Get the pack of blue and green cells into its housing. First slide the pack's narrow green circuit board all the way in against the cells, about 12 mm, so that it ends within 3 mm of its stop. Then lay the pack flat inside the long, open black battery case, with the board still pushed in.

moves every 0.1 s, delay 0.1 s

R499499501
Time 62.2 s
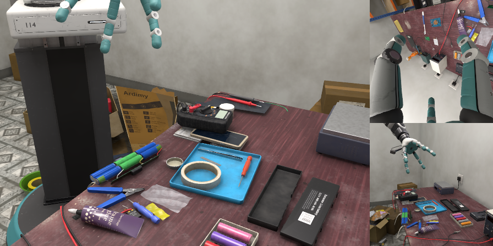C527 R468532413492565425600508497158t500410647i585472647m553573647r447573647l415472647e414433521

Ri502499499l498499499
Ri510497495l490497495
R498499500i519494489l481494489
Ri518494489l482494489
Ri516495489l484495489
Ri512496491l488496491
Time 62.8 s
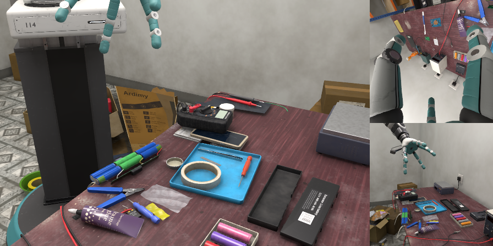C527 R468532413492565425600509497158t500410647i605466635m553573647r447573647l395466635e414433521

hold
hold
R499500502
R498505505503502499500t500504500m498497500r502497500
R497511509507505499500t500507500m496494500r504494500
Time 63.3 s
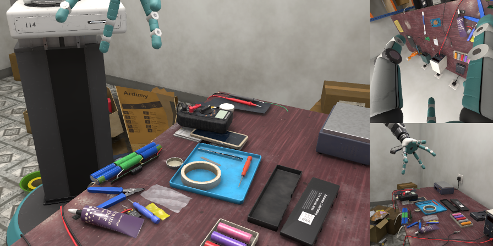C527 R468534414492567426600508496158t500411647i613463629m552572647r448572647l387463629e415434521

R497516511511507499500t500510500m494492500r506492500
R497520513513509499500t500510500m494492500r506492500
R496524514514510498500t500509500m494492500r506492500
R496526515514509498500t500507500m494491500r506491500
R496528515514509497500t500505500m494491500r506491500
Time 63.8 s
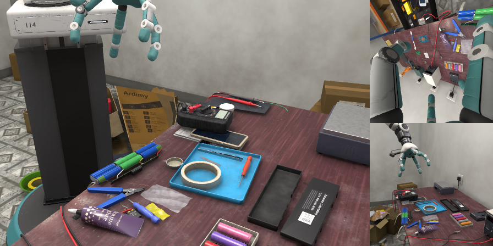C527 R466546421483582446598508482131t500426647i613463629m543559647r457559647l387463629e419436516

R496529514514510496500t500505500m494491500r506491500
R496531513514510495500t500506500m493491500r507491500
R496533513513510495500t500507500m493491500r507491500
R496534513512510494500t500508500m493491500r507491500
R496536513512510492500t500508500m494492500r506492500
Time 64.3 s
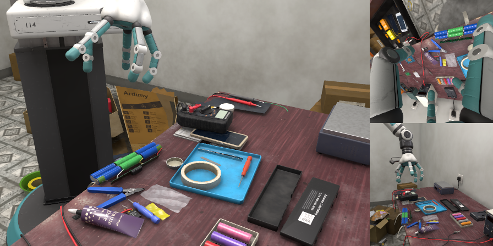C527 R465565429483594471593506465102t500436647i613463629m533546647r467546647l387463629e424440507

R496539512511510491500t500508500m497496500r503496500
R496541511510511491500t500508500m498497500r502497500
R496542511509512491500t500509500
R496543511507512490500t500505500
R495542510505511490500t500501499
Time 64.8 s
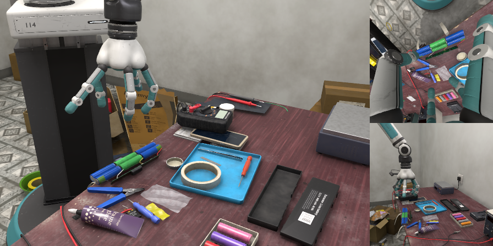C527 R464588436496600491584498445086t500448647i613463629m530541647r470541647l387463629e428448495

R496539509503511491500t500504499i499500501m497496499r503496499l501500501
R497533508501509493500t500502500i500501500m500499500r500499500l500501500
R497525506500507494500i500500499l500500499
R498513503
R498503501500501499500i503499497m500501500r500501500l497499497
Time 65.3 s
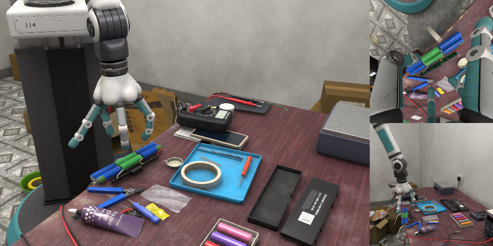C527 R463605439507600493574490433083t500450647i610464632m529539647r471539647l390464632e430454487

hold
Ri504499496l496499496
Ri503499497l497499497
hold
R499498501
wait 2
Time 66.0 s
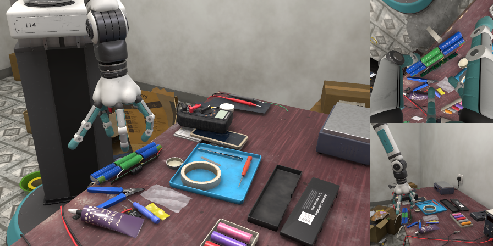C527 R463604439507600494574490433083t500450647i611464630m529540647r471540647l389464631e430454487

R499499501
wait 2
R500508499
R501517498
R501522498500499500500
R500523499
R499522500
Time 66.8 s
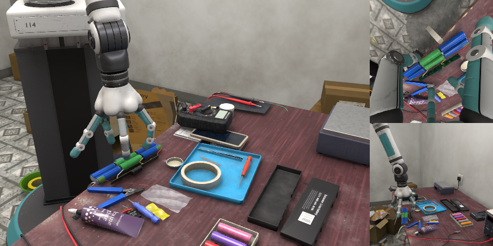C527 R464613438507600494575491434083t500450647i612464630m529540647r471540647l389464631e434461482

R499519500
R499515500
R499511501
R499505501
hold
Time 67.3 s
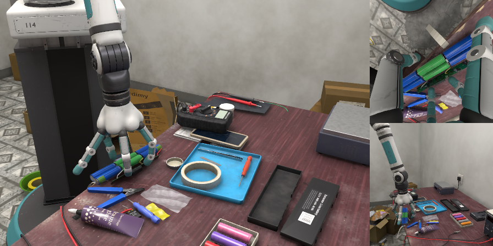C527 R464621438507600494575491434083t500450647i612464630m529540647r471540647l389464631e436466478

hold
Rt500502500i501499499m499498500r501498500l499499499
Rt500506500m497495500r503495500
Rt500509500m495493500r505493500
Rt500510500i501500499m493491500r507491500l499500499
Rt500511500m493490500r507490500
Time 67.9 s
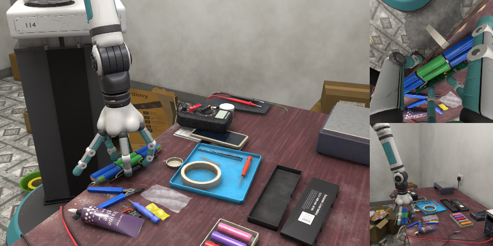C527 R464621438507600494575491434068t500459647i612463630m525534647r475534647l388463630e436466478

Rt500511500m493490500r507490500
Rt500511500m493490500r507490500
Rt500506499m498498499r502499499
R499500501t500512494i500500499m493491495r507491495l500500499
Rt500523486i498501502m486482488r514482488l502501502
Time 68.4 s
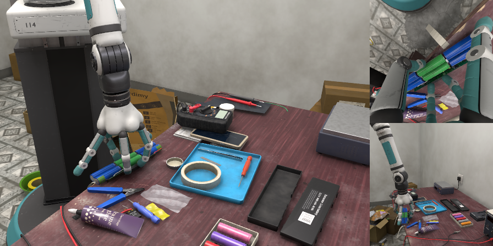C527 R464621438507600494575490434049t500469646i610464632m519527647r480527647l390464632e436466478

Rt500531481i495502504m482475484r519475484l505502504
Rt500529483i494502505r516476486l506502505
Rt500527484i494502505r516476485l506502505
Ri494502505l506502505
Ri496501503l504501503
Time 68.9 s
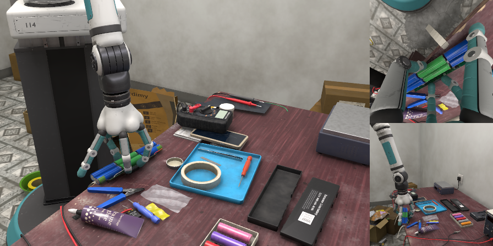C527 R464621438507600494575490434047t500471645i602467638m518527646r481527646l398467638e436466478

hold
R499496500
R499489500
R500480500
R503473500
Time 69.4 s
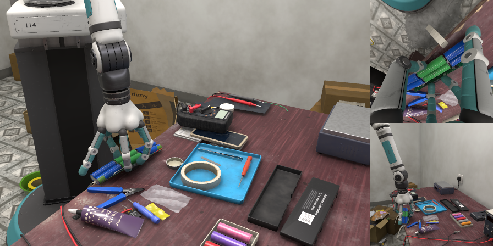C527 R464617438507600494575491434047t500471645i600467640m518527646r481527646l400467640e435463480

R509467498500500499500
R516463495500499499500
R525465492499497498500
R534470489498495497500
R540476487498495497500
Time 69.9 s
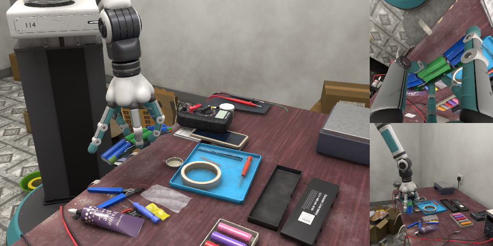C527 R475600434510599492577487438047t500471645i600467640m518527647r481527646l400467640e434455488

R543482486498495497500t500526485i499500500m485475484r516475484l501500500
R545487486498495497500
R546491486498495497500
R546493486498495497500i496501502l504501502
R546495486498495497500i494502503r515474484l506502503
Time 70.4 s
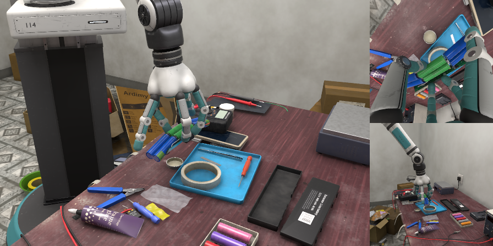C527 R501594426515598490582482446047t500471645i598468640m518527646r481527646l402468640e442462488

R546497485499496497500
R546499485499497497500t500526486i495502503l505502503
R546500486498497497500i495502503l505502502
R545501486498497498500
R542502487499498498500
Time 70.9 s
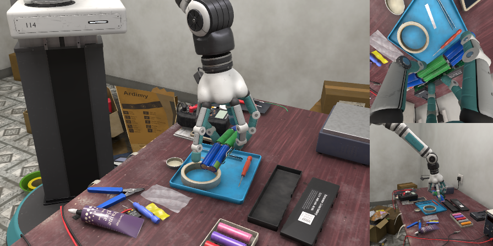C527 R530595416520597489585477452047t500470645i590471645m518527646r481527646l411471645e454477484

R538502488
R532501490499499498500
R526501492
R516500495
R506498498
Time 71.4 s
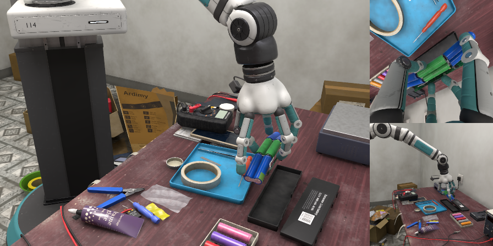C527 R544597412521597488585476453047t500470645i590471645m518527646r481527646l411471645e461494482

R500497500
hold
hold
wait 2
R498497501
Rm485474484r514474484
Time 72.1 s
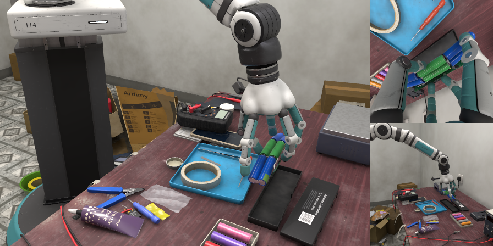C527 R544597412522597488585475453047t500470645i590471645m518527646r481527646l411471645e461494482

hold
hold
R501507497
R504516494
R505523493
R504523494500501500500
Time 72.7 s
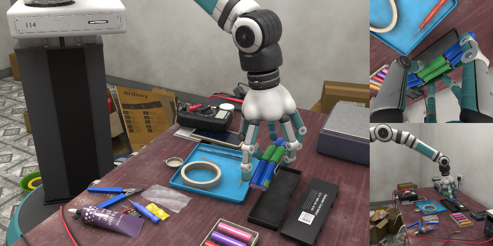C527 R546602410521597488585476453047t500470645i589471645m518526646r481526646l411471645e462503480

R501523498
R500520500500500500500
R499517500
R499514501
R499510501
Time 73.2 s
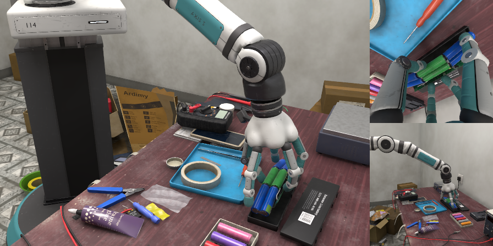C527 R547615408521597489585476453047t500470645i589471645m518526646r481526646l411471645e463515479

R499507501
R498503501
Rt500526486m486474483r514474484
hold
hold
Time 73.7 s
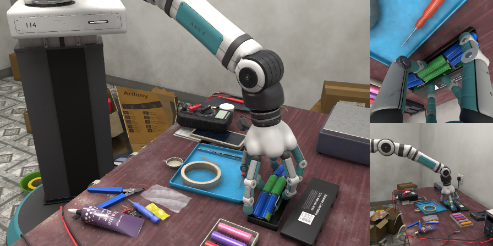C527 R547617408521597489585476453047t500470645i590471645m518526646r481526646l411471645e463518479

Rt500514494m493486493r507486493
R498498501t500501500m500500501r501500500
R499495501t500499500m500501500r500501500
R499494501m501501500r499501500
R499493501t500498500i503499498m502502500r498502500l497499499
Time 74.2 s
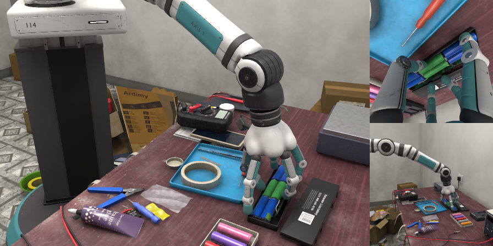C527 R547617408521597488585476453048t500469645i589471645m518527646r481527646l411471645e463517479

R499491501t500493501i513496492m504505500r496505500l489496494
R498486501t500489501i518494489m506507500r495507500l483494490
R497480502498500500500t500487501i515495490m507509500r494509500l485495490
R495474504495501499500t500487500i511496491m508509500r493509500l487496490
R493470507493501497500t500488500i504499496m508510500r493510500l492498493
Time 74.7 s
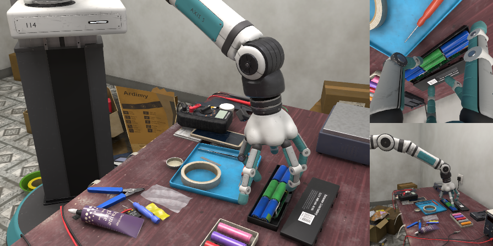C527 R546609409521597485584474453074t500455646i606465635m526536647r474536646l393465634e463505480

R491471509492501494500m505507500r495507500l494498495
R488474510491501491500i504499496m503504500
R486476511490500490500
R482476515489500488500
R479476518490500487500
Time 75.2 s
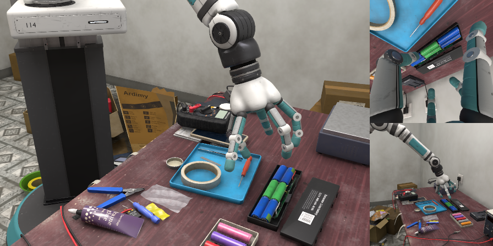C527 R539593415539585466576449460090t500447646i606466635m531543647r469543646l387463629e456476487

R475476521491500489500
R474480521492500492500
R478484519495500495500
R483489513498500497500
R491495506
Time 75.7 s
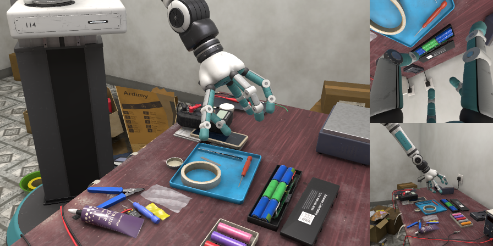C527 R529584424549576457569437466090t500447646i606466635m531543647r469543646l387463629e447460495

hold
R499499500
hold
hold
hold
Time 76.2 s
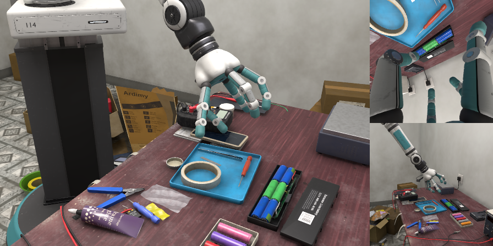C527 R529584424549576458569437466090t500447646i606466635m531543647r469543646l387463629e447459495

hold
hold
hold
hold
hold
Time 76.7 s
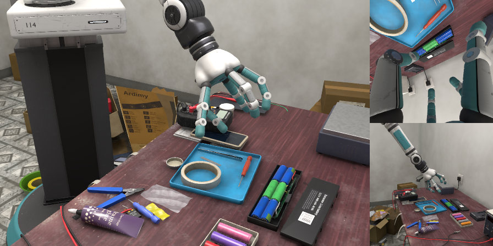C527 R529584424549576458569437466090t500447646i606466635m531543647r469543646l387463629e447459495

done
